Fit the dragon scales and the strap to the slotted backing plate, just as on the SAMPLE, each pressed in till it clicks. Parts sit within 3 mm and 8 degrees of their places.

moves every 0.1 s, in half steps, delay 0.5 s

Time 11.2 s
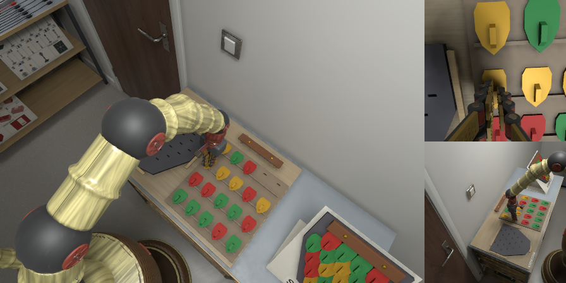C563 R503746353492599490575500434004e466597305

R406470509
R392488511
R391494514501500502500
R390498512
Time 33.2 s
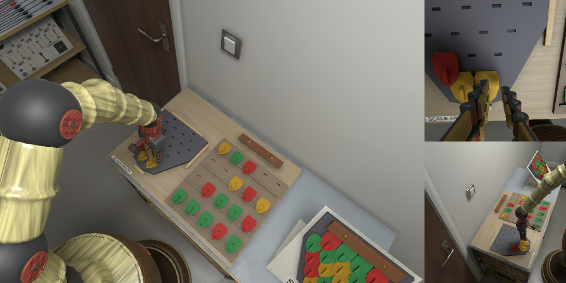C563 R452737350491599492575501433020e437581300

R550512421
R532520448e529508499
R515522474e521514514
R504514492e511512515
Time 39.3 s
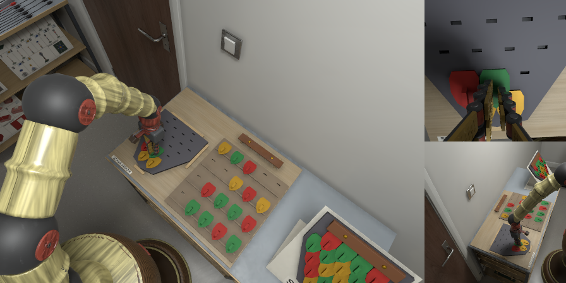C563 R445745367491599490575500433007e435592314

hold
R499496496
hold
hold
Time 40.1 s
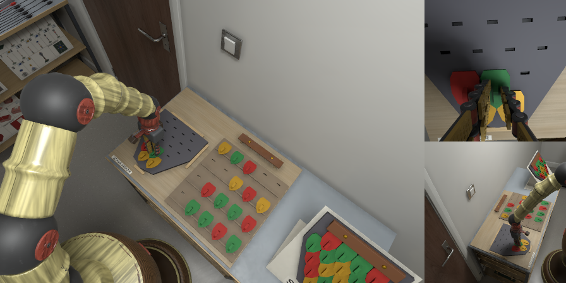C563 R445745367492599491575500433020e435591313

R579468439
R589484431
R594496428
R595496430
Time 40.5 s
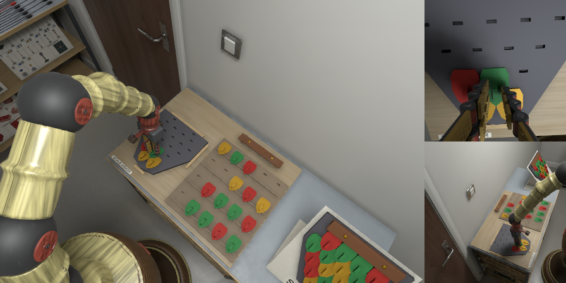C563 R446742366492599491575500434020e435588310

R594498428
R594498426
R594498426
R594500428
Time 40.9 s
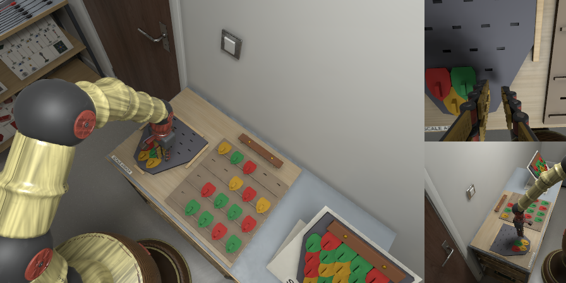C563 R462737353491599491575501433020e444583301

R587506432
R575512440
R550520461
R525522479
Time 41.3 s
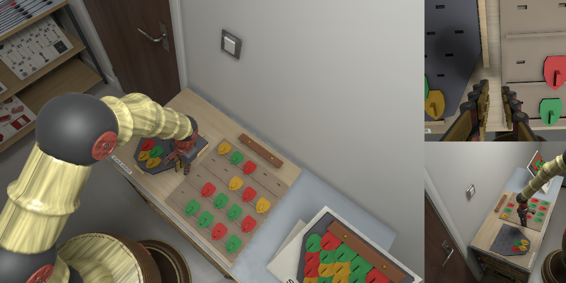C563 R485737337491599492575501433020e455582293

R506516494
hold
hold
hold
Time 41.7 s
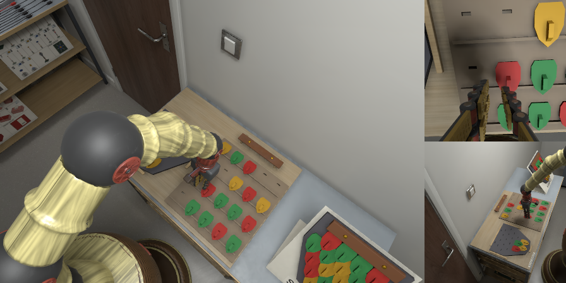C563 R499739325491599491575501433020e464584288

hold
hold
R501506497500498500500
R503516497
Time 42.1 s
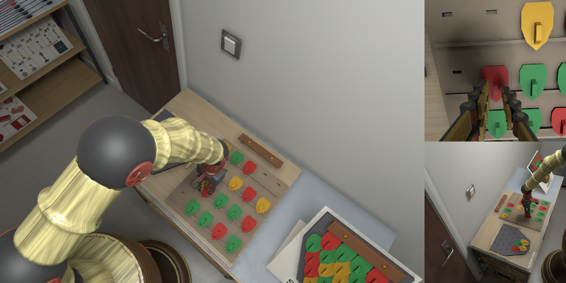C563 R501742324492599491575500433020e465586289

R501518497
R501514497500500500480
R499506498
R499502496
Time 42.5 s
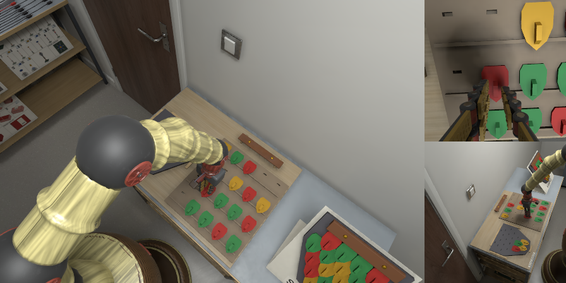C563 R501743324492599491575500434020e465586289

hold
hold
hold
hold
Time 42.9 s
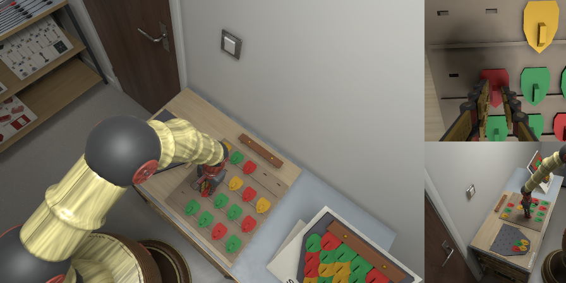C563 R501746324492599490575500434020e467588291

hold
hold
hold
hold
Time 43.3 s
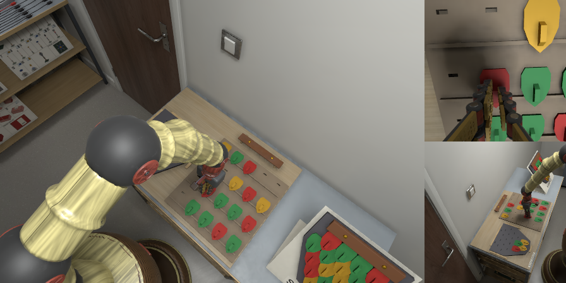C563 R501746324492599490575500434007e467588291

hold
hold
hold
R499486498
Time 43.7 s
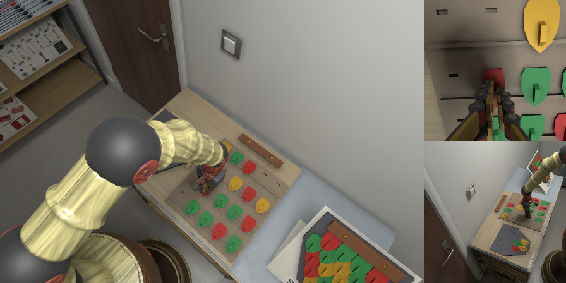C563 R501746324492599491575500434003e467588291

R497472499
R487450506
R471440515
R448452535
R424472552
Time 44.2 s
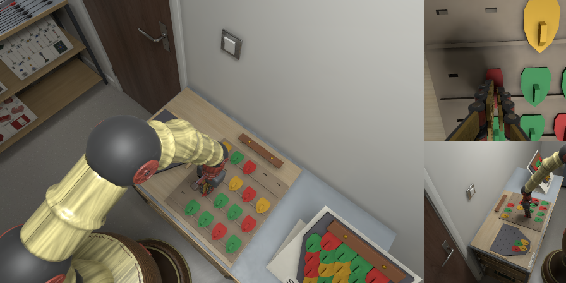C563 R501745324492599490575500434003e466588290

R413490562
R411496564
R411498562
R410498560503502501500
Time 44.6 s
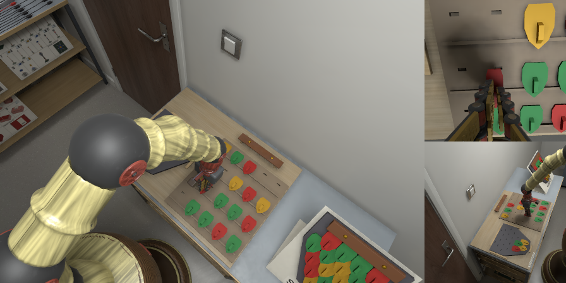C563 R497736327493599491575500434003e459581288

R410500558
R412504560
R423516554
R436526544
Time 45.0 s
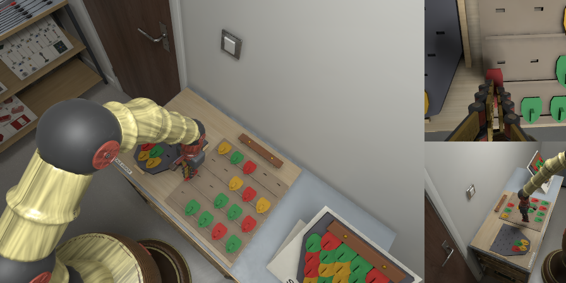C563 R477734342493599490575499434003e449581295

R463530522
R488526508
R499516498
hold
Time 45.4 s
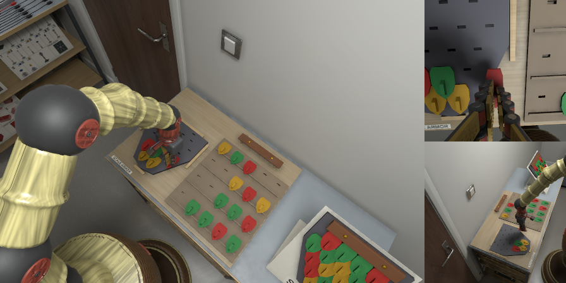C563 R461735353493599490575499434003e440583302

hold
hold
hold
R501500497
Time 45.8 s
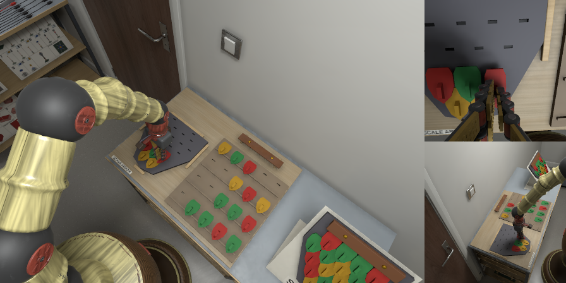C563 R454742358492599490575499434004e439587307

R501504496
R501508496
R501508497
R501508497
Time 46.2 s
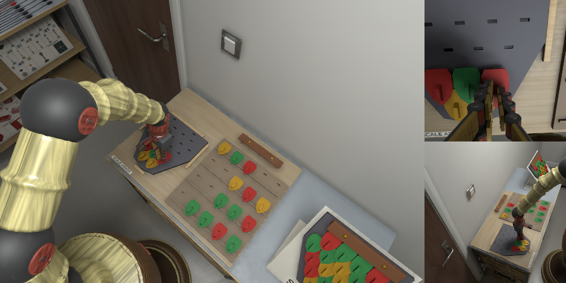C563 R454742358492599491575500434006e439587307

R501508497499500503500
R501508497497500503500
R501508497497500503500
R499512496497500503500
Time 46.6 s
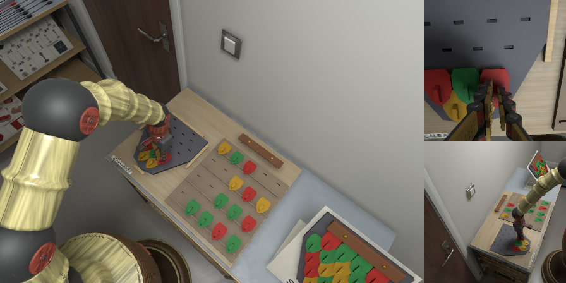C563 R455744358492599491575500434007e440588308

R499516496
hold
hold
R499504496501500497513
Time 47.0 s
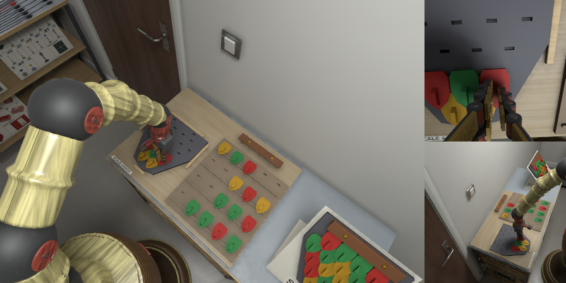C563 R455745358491599490575500434007e441590309

R499498496503500497500
R499496496503500497500
hold
hold
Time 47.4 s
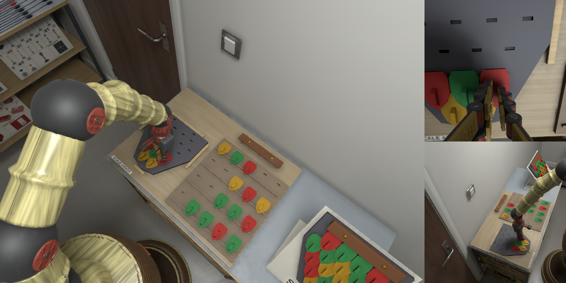C563 R455745358490599489575500434007e441591310

R499496496502500499500
hold
hold
R501484496
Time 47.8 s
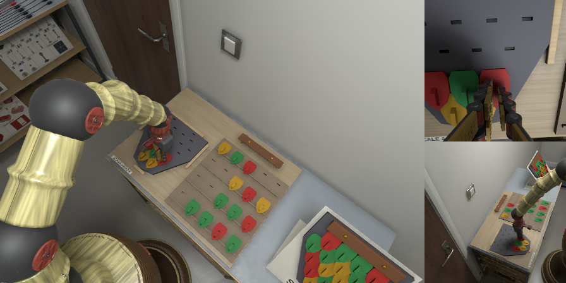C563 R455745358492599490575500434009e440590309

R507472496
R532458496
R562458491
R591466490
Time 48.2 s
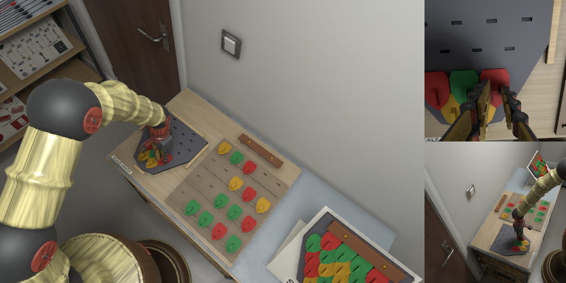C563 R455745358492599491575500434020e440589309

R607484487
R611494487
R613496487
R613496487
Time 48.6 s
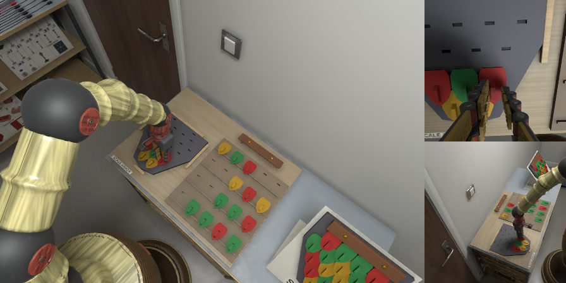C563 R459739358492599491575500434020e442585304

R613498485
R613498487
R613498487
R613498487
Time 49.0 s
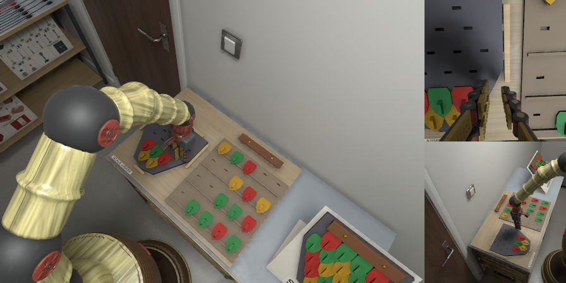C563 R481737355491599491575501434020e454588302

R613496487
R613498485
R611500485
R603506488
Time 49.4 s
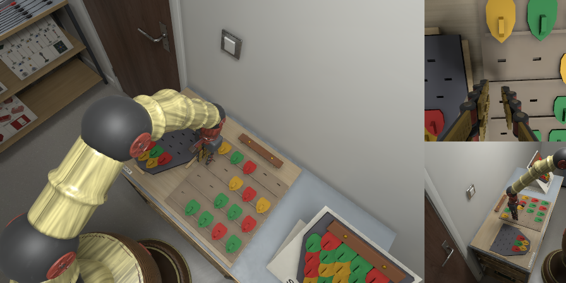C563 R505737353491599491575501434020e466593301

R589512490
R554520493
R523520495
R503512497
